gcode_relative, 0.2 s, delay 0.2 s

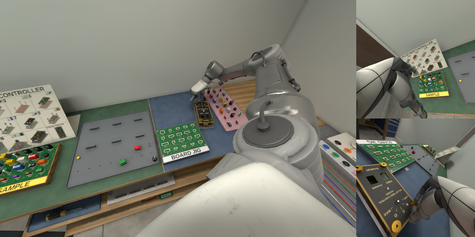R 551 -568 58, -1 -1 -100, 25 97 -1, 5, tips 17 35 122, 19 65 123, 7 49 67, -11 47 60. L 579 344 417, 0 0 -100, -100 0 0, 104, tips 9 10 133, 25 -112 135, 6 -113 135, -11 -113 131. Base. Head -39 48. Camera 116 -51 643, 51 -42 -75, -63 -77 0

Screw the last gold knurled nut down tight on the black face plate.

T1 G91 G1 X-0.4 Y-0.2 Z0.1 A0.1 B0.0 C-23.7 S0.0
